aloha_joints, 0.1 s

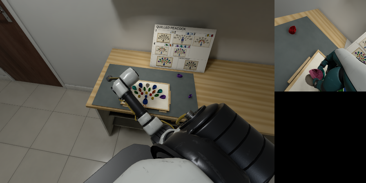R joints 10 10 100 -14 -79 39, 475 -349 73, 0 0 -100, 77 -63 0, 11, tips 15 28 124, 15 65 125, 7 44 69, -10 41 61, -21 40 55. Torso joints 386. Base. Head -40 52. Camera 56 -52 700, 45 -40 -80, -65 -76 1
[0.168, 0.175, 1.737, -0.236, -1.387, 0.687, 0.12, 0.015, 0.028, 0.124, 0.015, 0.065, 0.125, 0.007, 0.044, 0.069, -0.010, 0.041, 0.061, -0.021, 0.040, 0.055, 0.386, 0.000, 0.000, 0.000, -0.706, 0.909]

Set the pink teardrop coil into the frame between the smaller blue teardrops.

[0.072, 0.431, 1.809, 0.175, -1.255, 0.437, 0.00, 0.015, 0.032, 0.123, 0.015, 0.062, 0.125, 0.006, 0.044, 0.069, -0.010, 0.041, 0.061, -0.021, 0.040, 0.055, 0.386, 0.000, 0.000, 0.000, -0.705, 0.908]
